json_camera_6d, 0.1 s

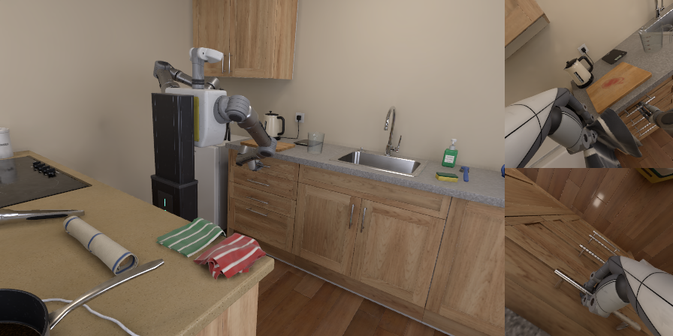R 68 -25 2232, 61 -10 79, -10 97 20, 0, tips 18 48 132, 26 57 135, 6 52 134, -12 58 131. L -189 -382 2116, -4 96 28, -61 20 -77, 0, tips 17 -42 133, 25 -57 135, 6 -57 135, -11 -52 132. Base. Camera 1400, 4 -96 -28
{"right": {"position": [0.068, -0.025, 2.232], "rotation": [0.790, 0.202, -0.580, -0.100, 0.974, 0.203], "gripper": 0.000, "thumb": [0.018, 0.048, 0.132], "index": [0.026, 0.057, 0.135], "middle": [0.006, 0.052, 0.134], "ring": [-0.012, 0.058, 0.131]}, "left": {"position": [-0.189, -0.382, 2.116], "rotation": [0.789, 0.199, -0.581, -0.613, 0.197, -0.765], "gripper": 0.000, "thumb": [0.017, -0.042, 0.133], "index": [0.025, -0.057, 0.135], "middle": [0.006, -0.057, 0.135], "ring": [-0.011, -0.052, 0.132]}, "base": [0.000, 0.000, 0.000]}

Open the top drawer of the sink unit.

{"right": {"position": [0.060, -0.021, 2.222], "rotation": [0.790, 0.200, -0.579, -0.101, 0.975, 0.199], "gripper": 0.000, "thumb": [0.021, 0.077, 0.117], "index": [0.021, 0.038, 0.126], "middle": [0.005, 0.046, 0.130], "ring": [-0.012, 0.056, 0.130]}, "left": {"position": [-0.190, -0.382, 2.115], "rotation": [0.789, 0.200, -0.581, -0.613, 0.198, -0.765], "gripper": 0.000, "thumb": [0.018, -0.053, 0.129], "index": [0.023, -0.050, 0.132], "middle": [0.006, -0.054, 0.133], "ring": [-0.011, -0.053, 0.132]}, "base": [0.000, 0.000, 0.000]}
